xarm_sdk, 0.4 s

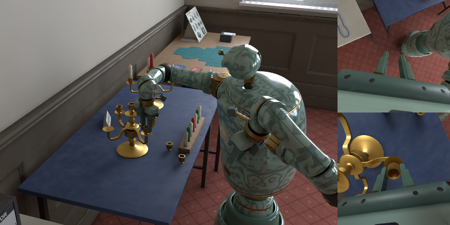R 459 -235 181, -1 0 -100, -47 88 0, 30. L 335 352 383, 14 -41 -90, -94 -34 1, 26. Base. Camera 813 1161 985, -28 -85 -45, -96 29 3
right.set_servo_cartesian([459.5, -235.4, 181.0, -179.9, -0.4, -151.7])
right.set_gripper_position(232)
left.set_servo_cartesian([334.7, 351.8, 382.6, 179.6, -25.5, -70.0])
left.set_gripper_position(200)
base.move(0.0, 0.0, 0.0)

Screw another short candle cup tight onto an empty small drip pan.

right.set_servo_cartesian([458.0, -235.6, 179.6, -180.3, -0.9, -151.5])
right.set_gripper_position(332)
left.set_servo_cartesian([334.2, 351.4, 382.9, 179.6, -25.5, -70.0])
